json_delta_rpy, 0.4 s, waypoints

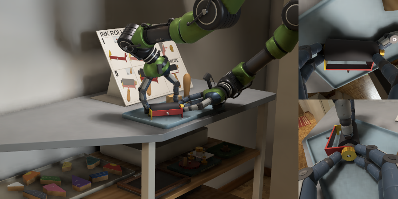R 510 59 29, 49 82 -29, 85 -53 -7, 21, tips 0 -20 144, 12 20 146, -12 17 146. L 558 124 58, -8 -11 -99, -55 -82 13, 87, tips 0 53 145, 12 -53 146, -12 -51 147. Base. Camera -483 1368 473, 64 -73 -25, -75 -66 1

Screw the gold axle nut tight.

{"right": {"position": {"x": 1.3, "y": 0.7, "z": 1.3}, "rotation": {"roll": -4.7, "pitch": -4.7, "yaw": 0.9}, "thumb": {"thumb_x": 0.0, "thumb_y": -0.1, "thumb_z": -0.1}, "index": {"index_x": 0.0, "index_y": 0.9, "index_z": -0.1}, "middle": {"middle_x": 0.0, "middle_y": -0.7, "middle_z": -0.3}}, "left": {"position": {"x": -2.7, "y": -1.9, "z": -10.5}, "rotation": {"roll": -2.1, "pitch": 1.2, "yaw": -0.6}, "thumb": {"thumb_x": 0.0, "thumb_y": 0.0, "thumb_z": -0.1}, "index": {"index_x": 0.0, "index_y": 0.0, "index_z": 1.0}, "middle": {"middle_x": 0.0, "middle_y": 0.5, "middle_z": 1.5}}, "base": {"forward": 0.1, "left": 0.0, "turn_left": 0.0}}
